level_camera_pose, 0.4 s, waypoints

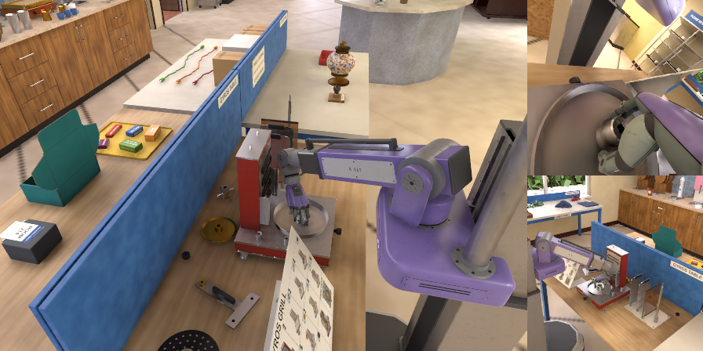R 134 934 1016, 1 100 0, 29 0 -96, 58, tips 15 10 121, 24 83 123, 7 83 122, -8 29 68, -17 31 59. Base. Camera 1021, 0 59 81, 100 1 0
R534734504501600500529500404058t500500500i500500500m500500500r500500500l500500500 B500500500

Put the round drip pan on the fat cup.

R534727504501600500528500404066t500497501i500502500m500504500r499503510l499502512
